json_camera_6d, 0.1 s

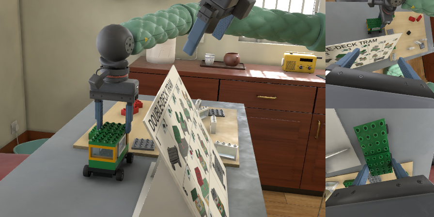R -123 45 962, -5 95 30, -99 -10 14, 63. L 83 -134 744, -37 70 62, 55 -37 75, 110. Base. Camera 440, 5 -95 -30
{"right": {"position": [-0.123, 0.045, 0.962], "rotation": [-0.163, 0.287, -0.944, -0.985, -0.098, 0.140], "gripper": 0.063}, "left": {"position": [0.083, -0.134, 0.744], "rotation": [-0.753, -0.612, 0.244, 0.547, -0.374, 0.749], "gripper": 0.110}, "base": [0.000, 0.000, 0.000]}

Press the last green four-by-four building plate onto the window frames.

{"right": {"position": [-0.123, 0.054, 0.965], "rotation": [-0.162, 0.288, -0.944, -0.985, -0.097, 0.140], "gripper": 0.050}, "left": {"position": [0.083, -0.134, 0.744], "rotation": [-0.753, -0.611, 0.244, 0.547, -0.374, 0.749], "gripper": 0.110}, "base": [0.000, 0.000, 0.000]}
